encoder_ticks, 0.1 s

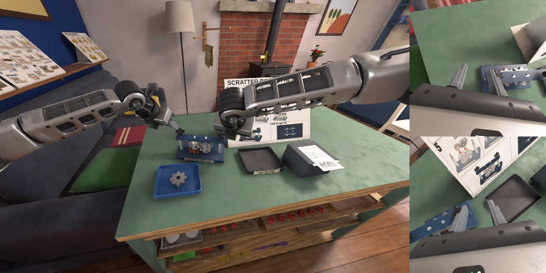R joints 113 23 -116 103 -111 77 106, 530 -117 127, 57 -23 -79, -39 -92 -1, 46. L joints 82 40 -77 94 -115 65 33, 596 133 127, 57 -25 -78, -39 -92 1, 46. Torso joints 347. Base. Head -1 36. Camera 126 -1 415, 81 -1 -59, -2 -100 0
3334,2313,733,3224,787,2927,3256,46,2984,2504,1167,3114,738,2782,2423,46,347,0,0,2048,2036,2462

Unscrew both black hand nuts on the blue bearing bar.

3313,2265,736,3131,806,2947,3258,46,2977,2532,1172,3163,766,2780,2381,46,347,0,0,2048,2038,2461
